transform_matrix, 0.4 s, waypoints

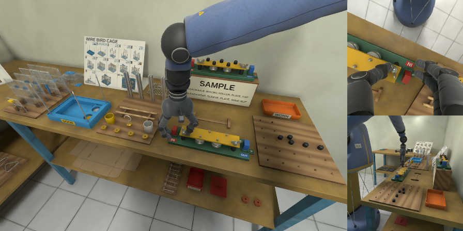R 542 168 66, 0 0 -100, -43 90 0, 57, tips 0 -44 177, 15 35 178, -15 35 178. Camera 136 26 544, 69 27 -67, 36 -93 0
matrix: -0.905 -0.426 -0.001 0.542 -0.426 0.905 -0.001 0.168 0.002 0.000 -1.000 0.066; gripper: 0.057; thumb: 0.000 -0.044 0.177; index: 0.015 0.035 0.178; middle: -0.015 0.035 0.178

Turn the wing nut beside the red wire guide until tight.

matrix: -0.908 -0.418 -0.009 0.536 -0.418 0.908 0.005 0.176 0.006 0.008 -1.000 0.066; gripper: 0.042; thumb: 0.000 -0.017 0.171
